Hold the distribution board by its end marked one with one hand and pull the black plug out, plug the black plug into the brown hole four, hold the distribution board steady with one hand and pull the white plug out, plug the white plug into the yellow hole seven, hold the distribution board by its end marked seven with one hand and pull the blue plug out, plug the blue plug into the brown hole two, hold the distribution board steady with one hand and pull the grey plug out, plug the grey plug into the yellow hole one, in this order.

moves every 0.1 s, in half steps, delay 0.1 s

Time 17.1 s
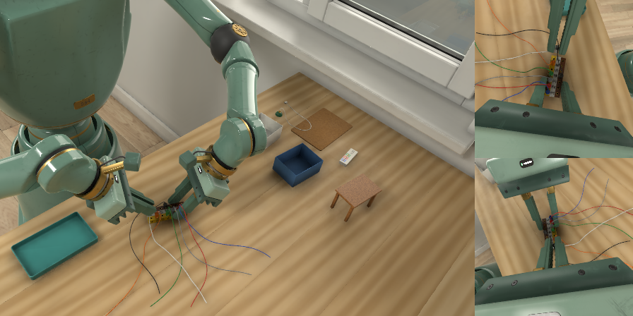C545 R477664375560576524537500407006e376643358 L487671382446581479464500593029e509623466

R510510503
hold
hold
R502502501
hold
hold
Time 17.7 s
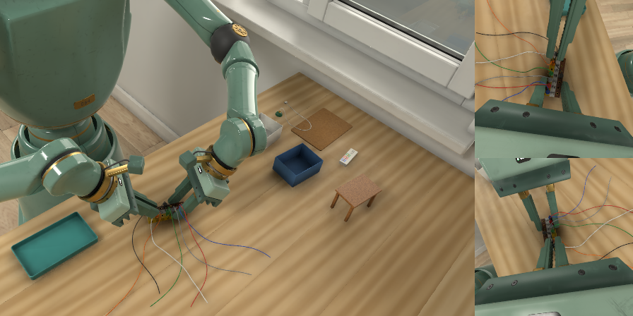C545 R479666376560576524537500407006e377644359 L487671382446581479464500593029e509623466

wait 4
R501502498
R501504498
R501508498
R500510500
R501514498
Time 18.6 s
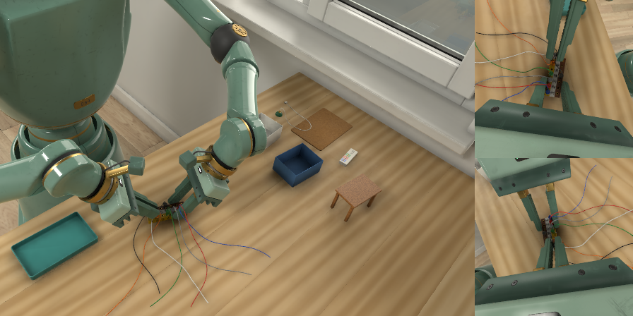C545 R479666376560576524538500407006e376645359 L487671382446581479464500593029e509623466

R501516498
R501518498
R501520498
R501518498
hold
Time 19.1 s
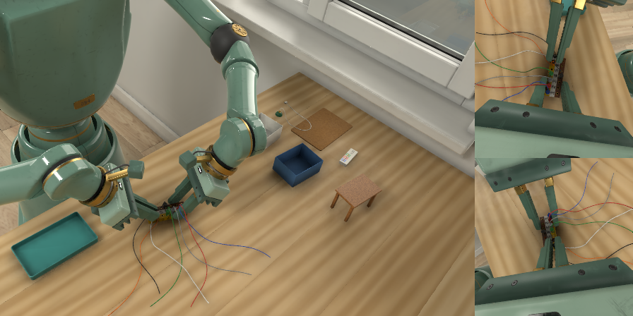C545 R479668376560576524538500407006e376646360 L487671382446581479464500593029e509623466

R501512498
R501510498
R501506498
R501502498
hold
hold
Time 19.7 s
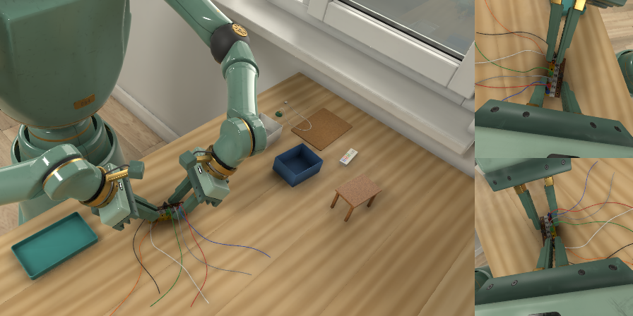C545 R479668376560576524538500407006e376645359 L487671382446581479464500593029e509623466

R501502498499500502532
hold
hold
hold
R500498500
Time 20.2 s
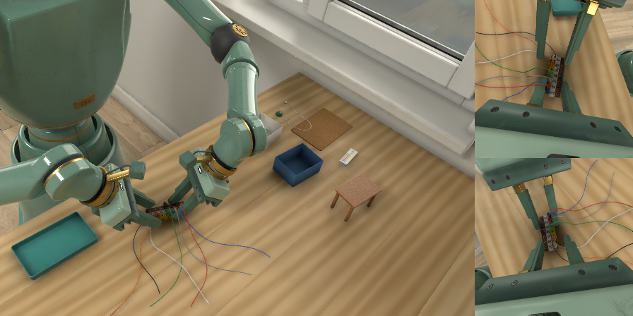C545 R479669376559577524538500407038e376645359 L487671382446581479464500593029e509623466

R494496499498500508500
R485494494494500515500
R475496492492500518500
R469504493494500518500
R473512498
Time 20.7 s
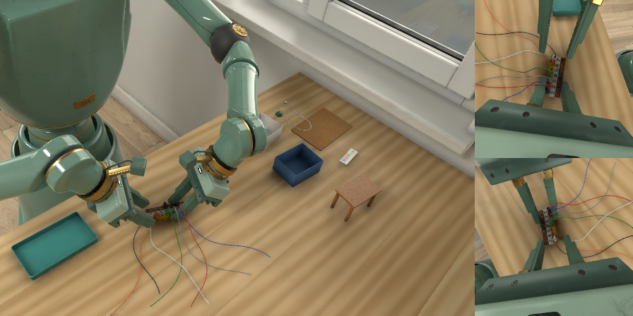C545 R474668375551584520537500407038e377641356 L487671382446581479464500593029e509623466

R487520506500500504500
R504520509
R519514511
R532508512 L501512503
R536504514 L501508503
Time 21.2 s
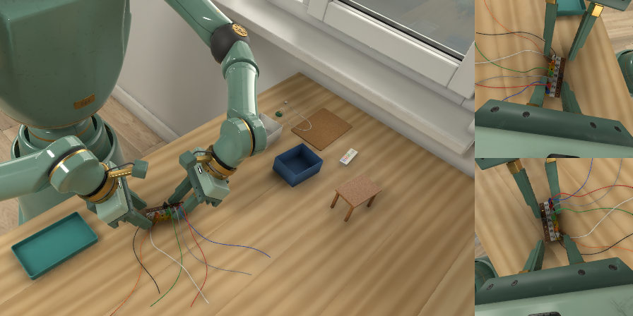C545 R476672377549585520537500407038e379643358 L487671382446581479464500593029e509623466

R530502513 L499502502
R520500509e520510509 L499498502
R510500503
hold
L500500500
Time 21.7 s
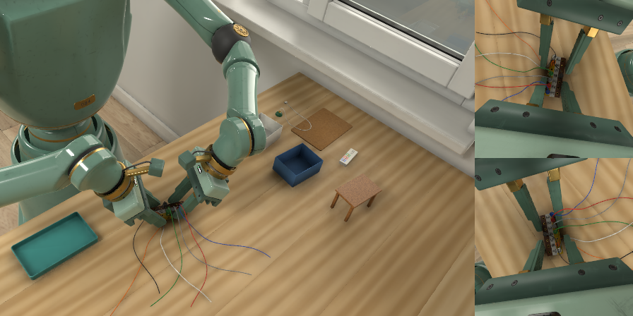C545 R480672379549585520537500407038e384644359 L487671382446582479464500593029e509622466

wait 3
R499500502
hold
hold
R499500502500500500462 L499500502500500500510
R496500502 L499500502500500500507
L502498501
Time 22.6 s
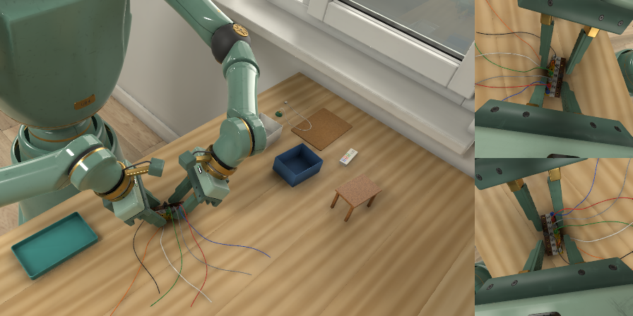C545 R480672379549585520537500407029e384644359 L487671382446582480464500593038e509622466

R496500502 L507488504498498503500
L513480505497498510500
R499504502 L517482503496498511500
R500510500 L516488496496500511500
R500514500 L511496493
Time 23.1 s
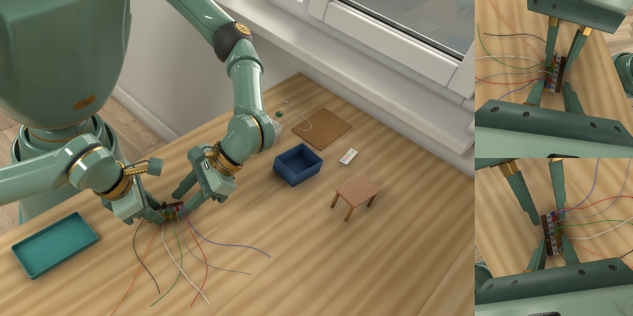C545 R480672379549585520537500407029e384644359 L490668383442579477463500593036e510622467

R500518500 L504502493
L501504494
hold
L501500498
hold
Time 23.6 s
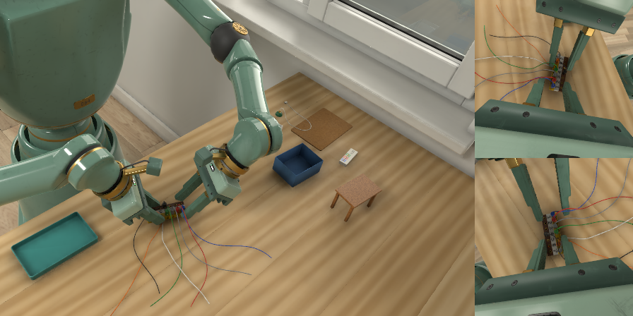C545 R480672379550584520537500407029e383645359 L491668382440577477463500593036e509621465

L501500498500500500464
L501500498
hold
hold
hold
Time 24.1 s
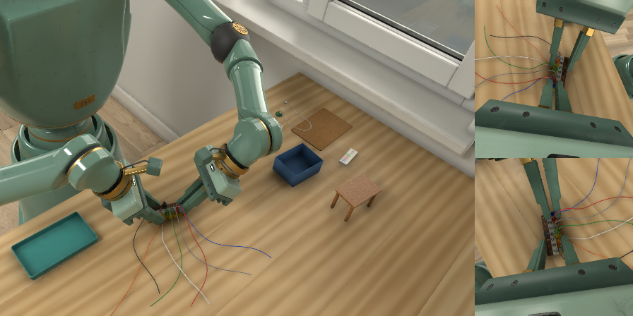C545 R480672379550584520537500407029e383645359 L491668382440577477463500593006e509621465

L500496500
L500494500
L500488500
R500520500 L500484500
L501482498
L501488498
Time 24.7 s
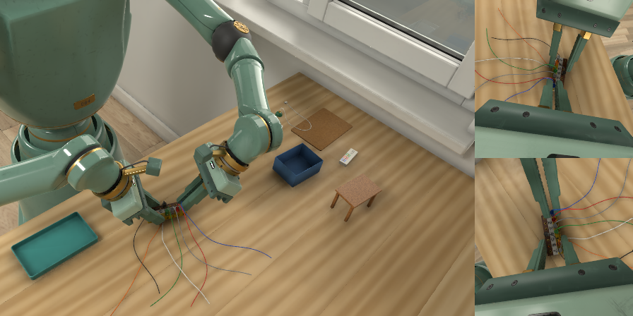C545 R480672379550584520537500407029e383645359 L491665382440577477463500593006e510620466

hold
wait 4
L501502498
hold
L501502498
hold
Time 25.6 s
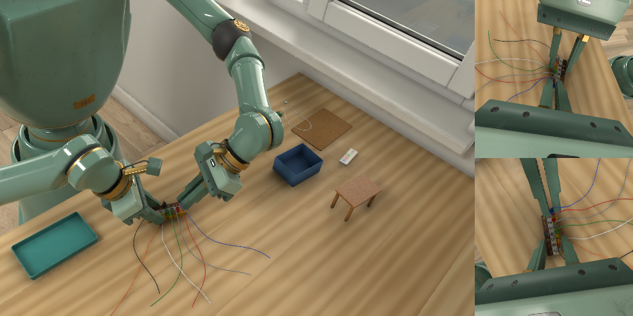C545 R480672379550584520537500407029e383645359 L491664382440577477463500593006e510620465

hold
L510500503
L518498508
L516498516
L504500521
L489502519
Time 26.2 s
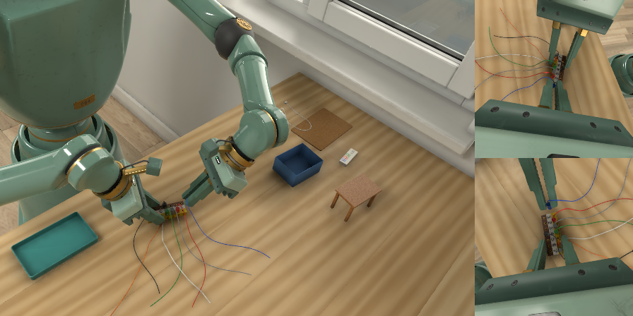C545 R480672379550584520537500407029e383645359 L493664384440577476463500593006e511620467

L479500511
L474502501
L474504494
L480506491
L491506492
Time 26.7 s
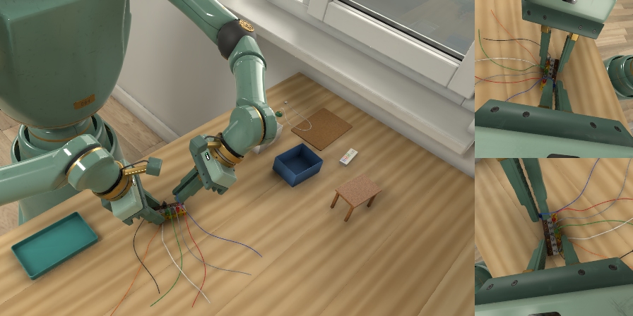C545 R480672379550584520537500407029e383645359 L487665385440577477464500593006e512622470

L496504495
hold
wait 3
L501504498
L501506498500502500500
L500510500
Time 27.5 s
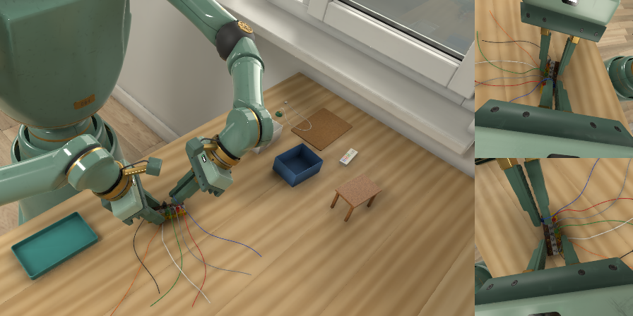C545 R480672379550584520537500407029e383645359 L487665385440577477463500593006e512623470

L500512500
L500514500
L501516498
L501520498
L501520498
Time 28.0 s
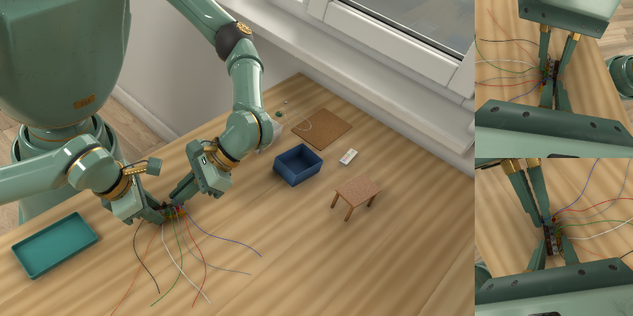C545 R480672379550584520537500407029e383645359 L487667385440576477464500593006e511623469

L501516498
hold
L501512498
L501508498
L501504498
L501502498
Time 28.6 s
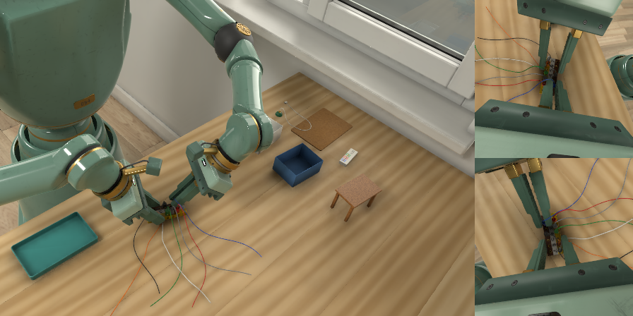C545 R480672379550584520537500407029e383645359 L487668385440576477464500593006e511624469

hold
hold
L501502498500500500510
L501502498500500500503
L505500499
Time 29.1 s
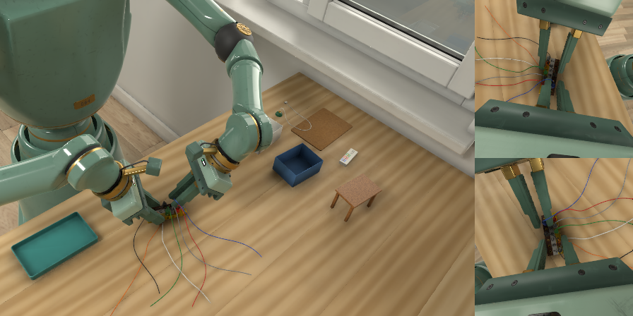C545 R480672379550584520537500407029e383645359 L487668385440577477464500593009e511624469

L511494502
L518488506
L523484509
L521478508
L514470504
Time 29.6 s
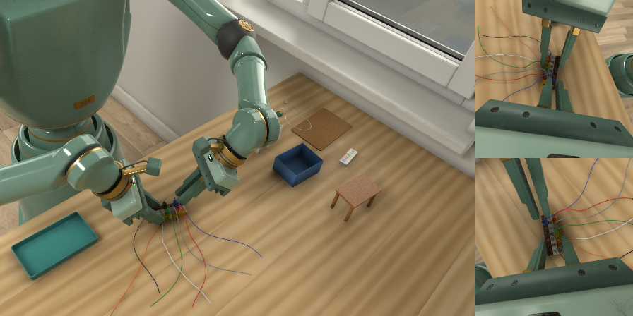C545 R480672379550584520537500407029e383645359 L490665386440577477464500593009e513622470

L503466495e500490496
L491466483e493488484
L480480472
L476496462
L480506467
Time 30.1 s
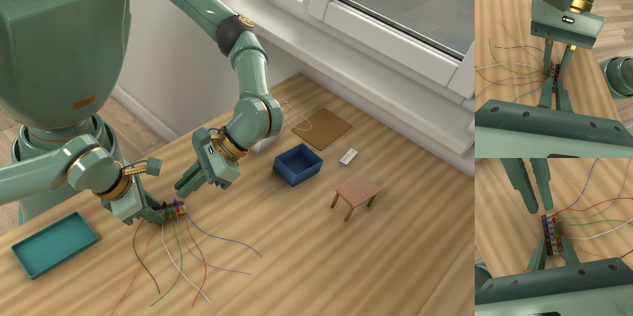C545 R480672379550584520537500407029e383645359 L489658383440577477464500593009e512619468

L490506482
hold
hold
hold
L501512498500498500504
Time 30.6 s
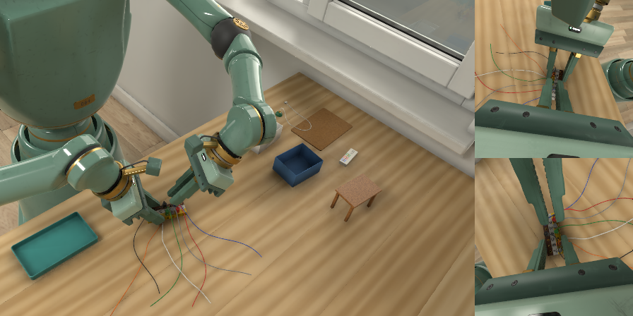C545 R480672379550584520537500407029e383645359 L487659380440577477464500593009e509618464

L501524498
L501530498
L498530499
L495526497
L495522497
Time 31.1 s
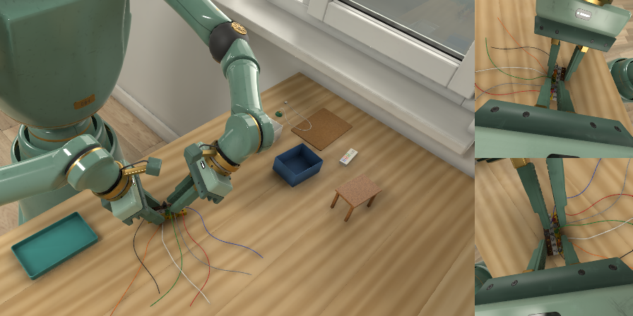C545 R480672379550584520537500407029e383645359 L486665380440577477464500593013e508621464

L495514497
hold
L498504499
hold
hold
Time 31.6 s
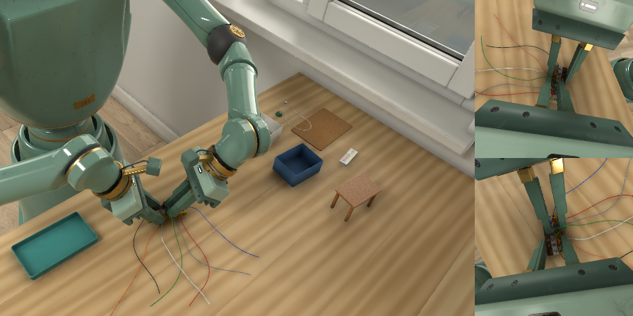C545 R480672379550584520537500407029e383645359 L485667379440577477464500593013e507622464

hold
hold
hold
hold
hold
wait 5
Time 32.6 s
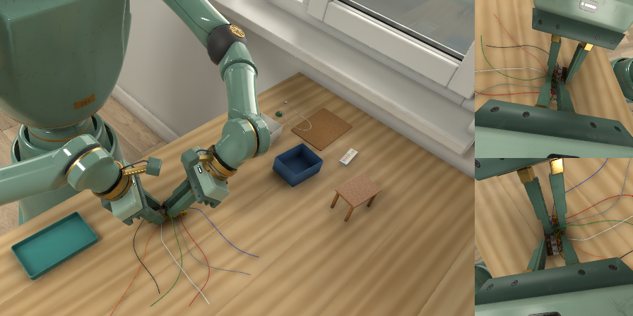C545 R480672379550584520537500407029e383645359 L485667379440577477464500593013e507622464

L500502500500500500487
hold
L501504498
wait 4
L501498498
L501494498
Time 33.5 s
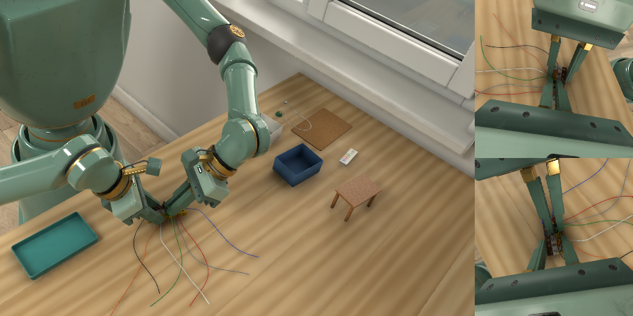C545 R480672379550584520537500407029e383645359 L485667379440577477464500593006e507622464

L501488498
L501484498
L501478498
L503478499
L504478500
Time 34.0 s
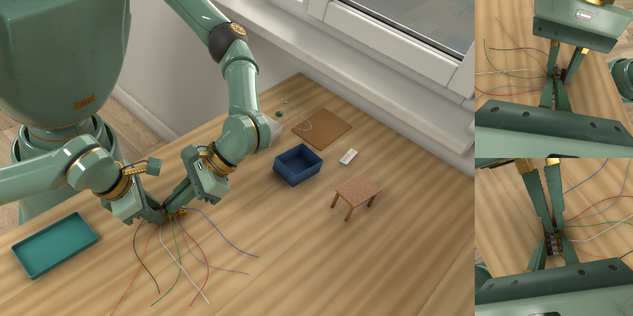C545 R480672379550584520537500407029e383645359 L485663379440577476464500593006e508620464

L506478501
L504486500
hold
hold
hold
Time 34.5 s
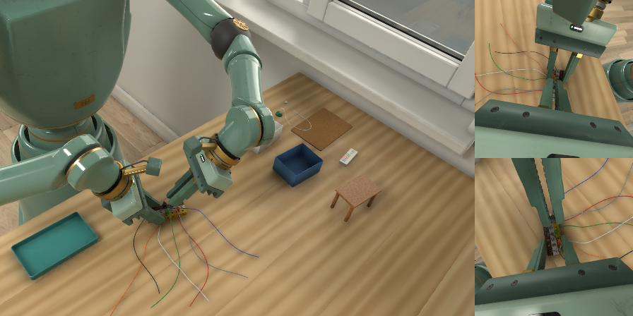C545 R480672379550584520537500407029e383645359 L486660379440577477464500593006e509619464

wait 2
L516498500
L533498499
L541510497
L537524492
L523534493
L510536499
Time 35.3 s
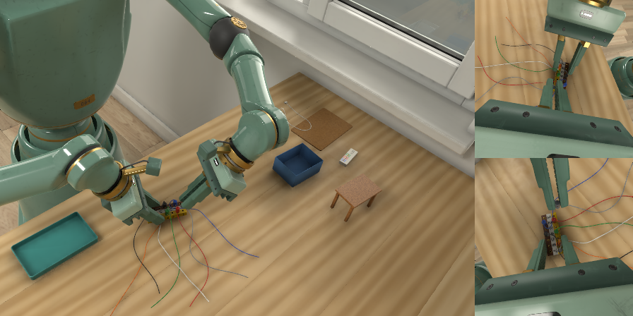C545 R480672379550584520537500407029e383645359 L494662379440576477464500593006e506617460

L495526525
L483510548
L486490540
L492482514
L494486487
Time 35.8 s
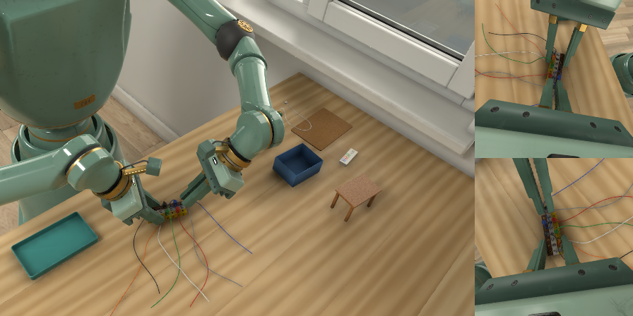C545 R480672379550584520537500407029e383645359 L492666385441577476463501593006e512622470

L494498475
L494504478
L496504486
L500502493
hold
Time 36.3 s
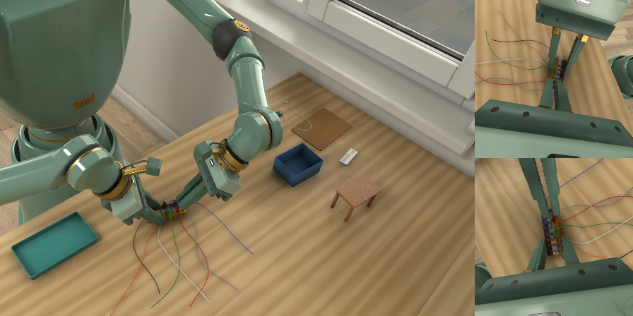C545 R480672379550584520537500407029e383645359 L491664381440577477464500593006e510620465

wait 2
L500502500
L501504498
L501506498
L501510498
L500512500
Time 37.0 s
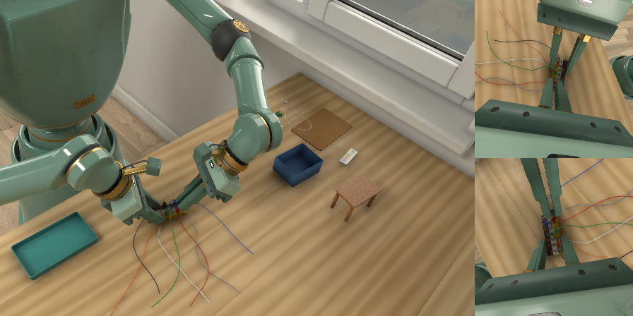C545 R480672379550584520537500407029e383645359 L491665381440577477464500593006e509620465

L501514498
L501516498
L501518498
L501520498
L501516498
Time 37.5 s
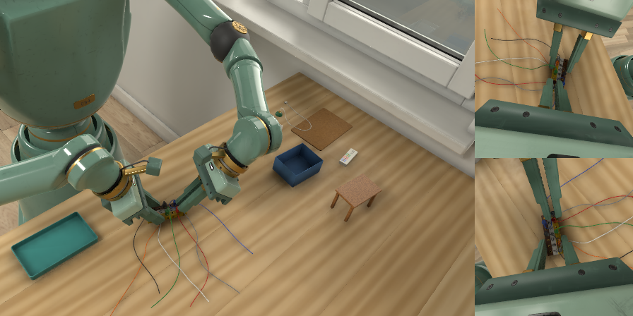C545 R480672379550584520537500407029e383645359 L490667381440576476464500593006e509621465

R500516500
R500512500 L501512498
R500508500 L501508498
R500502500 L501504498
R500500500 L501502498
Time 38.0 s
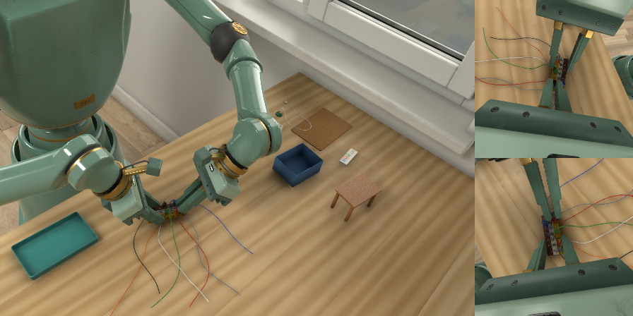C545 R480672379550584520537500407029e383645359 L490667381440576477464500593006e509621465

hold
R499500502
hold
hold
hold
L500500500500500500500
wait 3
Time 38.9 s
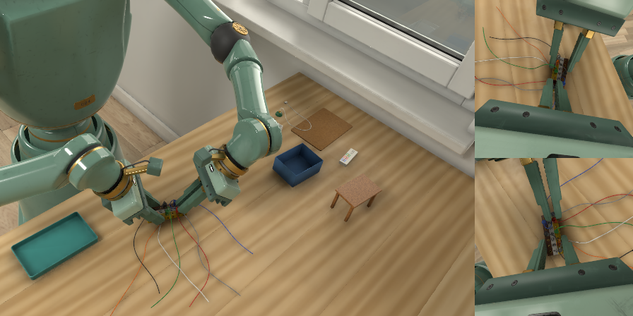C545 R480672379549585520537500407029e384644359 L490667381440576477464499593006e509621465

L499498502
hold
hold
hold
R500500500500500500510 L500498500500500500510
L500498500500500500507
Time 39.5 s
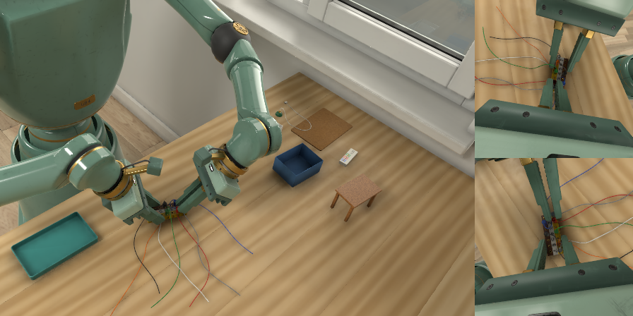C545 R480672379549585520537500407031e384644359 L490667381440577477464499593006e509621465

hold
hold
R497498501
R494492499 L508498502
R489484496 L518492506498500499500
